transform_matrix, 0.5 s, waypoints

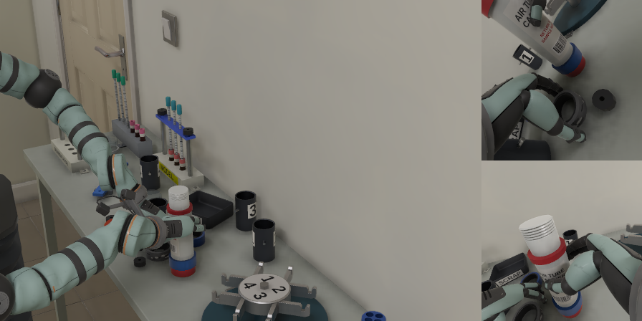R 478 -38 937, 23 84 -50, 96 -27 0, 41, tips 12 13 104, 17 67 105, 4 67 105. L 448 53 837, 0 0 -100, -85 53 0, 75, tips 12 4 104, 18 -84 105, 4 -83 105. Base. Camera 131 -1403 1712, 31 86 -41, 94 -34 -2
right matrix: 0.134 0.963 0.234 0.478 0.479 -0.270 0.835 -0.038 0.867 0.001 -0.498 0.937; gripper: 0.041; thumb: 0.012 0.013 0.104; index: 0.017 0.067 0.105; middle: 0.004 0.067 0.105
left matrix: -0.530 -0.848 -0.001 0.448 -0.848 0.530 0.004 0.053 -0.003 0.003 -1.000 0.837; gripper: 0.075; thumb: 0.012 0.004 0.104; index: 0.018 -0.084 0.105; middle: 0.004 -0.083 0.105
base: 0.000 0.000 0.000

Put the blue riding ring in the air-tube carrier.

right matrix: 0.136 0.963 0.233 0.478 0.482 -0.270 0.834 -0.039 0.865 -0.001 -0.501 0.933; gripper: 0.026; thumb: 0.013 0.055 0.087; index: 0.017 0.038 0.097; middle: 0.004 0.051 0.101
left matrix: -0.429 -0.903 -0.002 0.462 -0.903 0.429 0.003 0.060 -0.002 0.003 -1.000 0.864; gripper: 0.073; index: 0.018 -0.082 0.106; middle: 0.004 -0.083 0.106
